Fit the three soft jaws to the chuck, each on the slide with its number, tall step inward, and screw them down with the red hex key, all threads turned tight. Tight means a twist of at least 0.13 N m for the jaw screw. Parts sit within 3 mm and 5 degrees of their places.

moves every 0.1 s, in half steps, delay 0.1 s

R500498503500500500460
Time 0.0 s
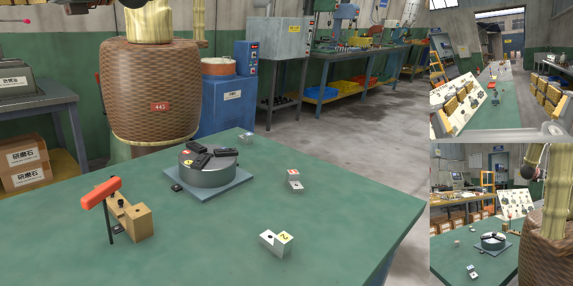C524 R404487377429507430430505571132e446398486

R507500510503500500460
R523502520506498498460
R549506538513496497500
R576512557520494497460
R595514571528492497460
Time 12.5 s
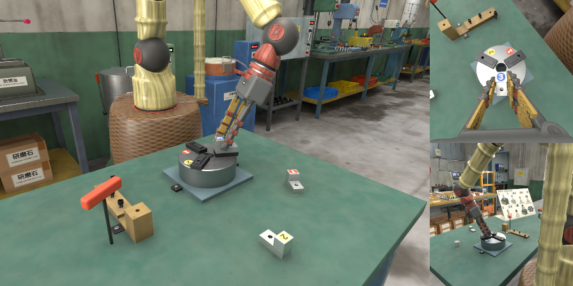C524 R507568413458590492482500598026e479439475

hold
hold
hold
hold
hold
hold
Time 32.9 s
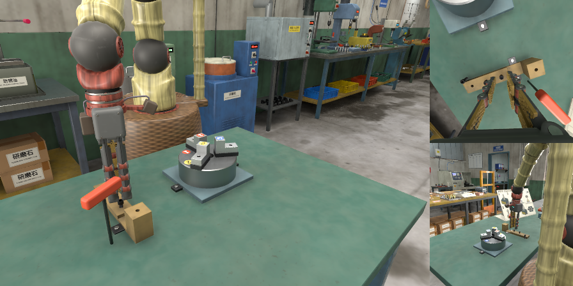C524 R450579372502600496539496408028e445442456

R498522501
R498516501
R500506503
hold
hold
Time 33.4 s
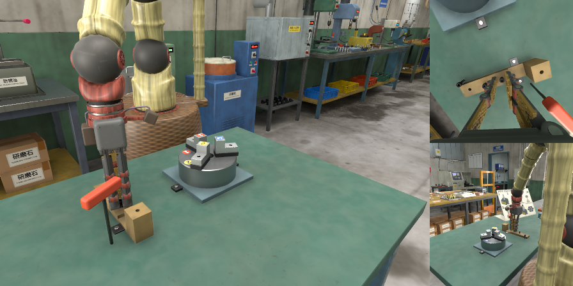C524 R450583372502600496539496408021e445445453

R498498501500500500479
R500498500
hold
hold
hold
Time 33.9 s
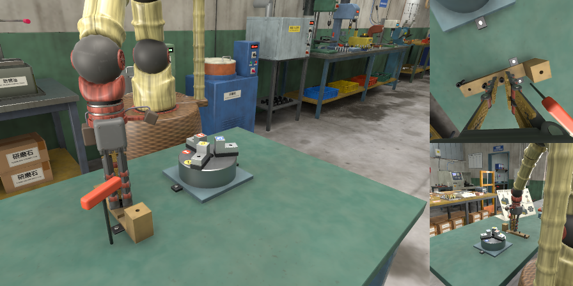C524 R450583372502600496539496408014e445445453

hold
hold
hold
hold
hold
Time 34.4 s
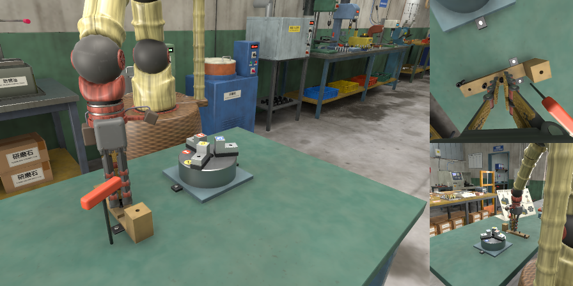C524 R450583372502600496539496408010e445445453

hold
hold
R500486503
R502468506
R513436520500496500500
R527410542500492500500
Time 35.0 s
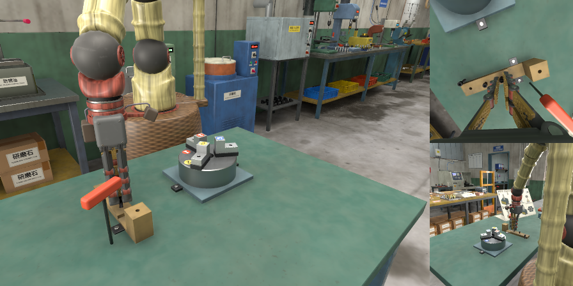C524 R450581373502600496539496408009e445443455

R549408571500488500500
R567422595503484500500
R576434606503480500500
R578440609503478500500
R579446611503480498500
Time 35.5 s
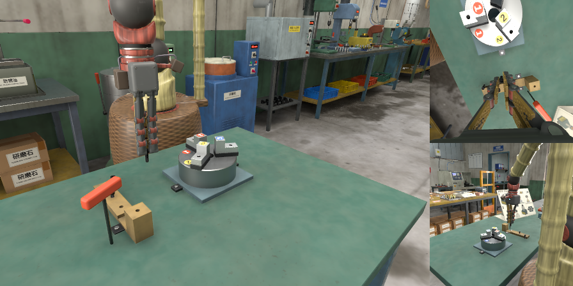C524 R464560392501600495551495414009e448431480

R578454612503482498500
R570478602503484498500
R558502586503488498500
R534520552503494498500
R513526520
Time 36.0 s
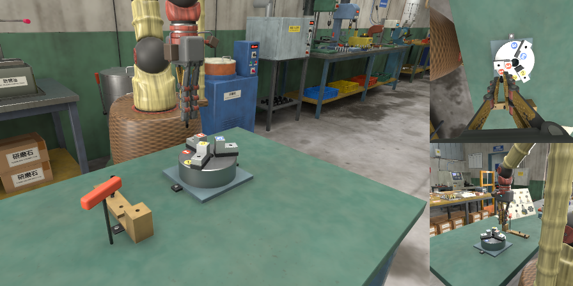C524 R484552420502600495564495423009e447426502

R502518506
R500504503502498499500
R498496504500498500500
hold
R497500502
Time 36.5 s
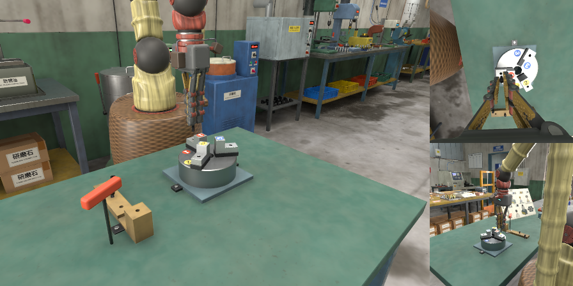C524 R486556422503600497565496424009e447426501

R497516502499500496500
R498528504501500492500
R498526504
R497516502
R498508504
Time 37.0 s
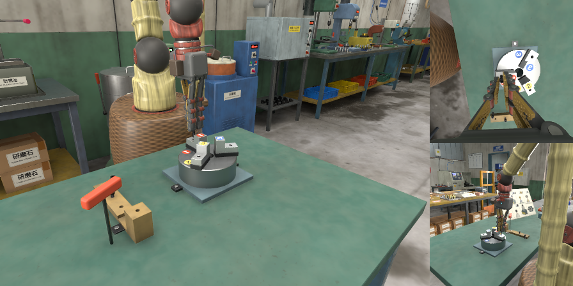C524 R486561423506600498565494424009e448427499

R498504504
hold
hold
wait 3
R496496501
hold
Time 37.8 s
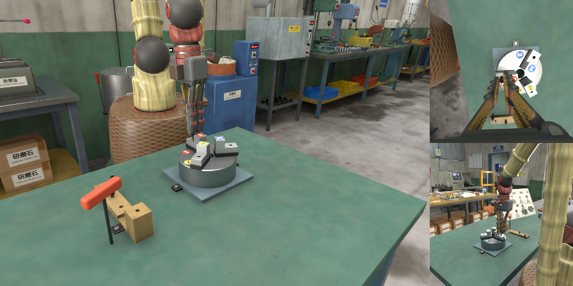C524 R486562423506600497565494424009e448427498

hold
hold
R498506501
R498514501
R498516501
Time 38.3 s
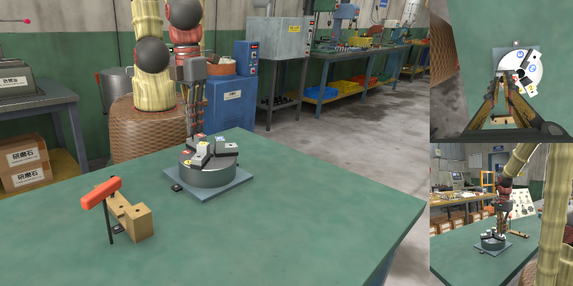C524 R486563423506600497565494424009e448428498

R497512502
hold
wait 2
R495498504500500500510
R495498504500500500505
hold
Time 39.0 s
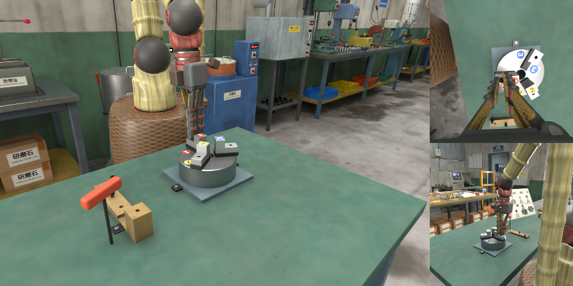C524 R486566423506600497565494424009e449428497

hold
hold
hold
hold
hold
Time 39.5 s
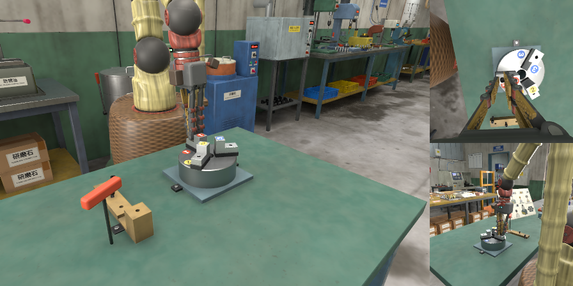C524 R486566423507600497564493424016e449428497

hold
hold
hold
R498490501
R494478499500502500514
R477456490500508500500
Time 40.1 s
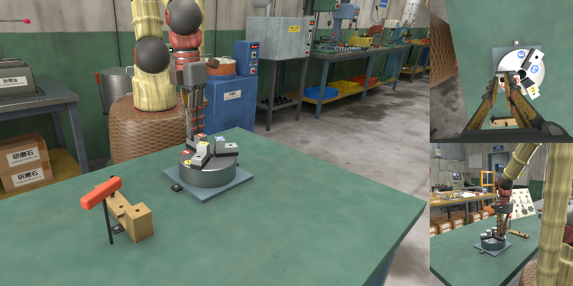C524 R486565423506600497565494424014e449428497

R452448476501514502500
R421472459501524502500
R400510448501532502500
R392532441501538504500
R391540443501540504500
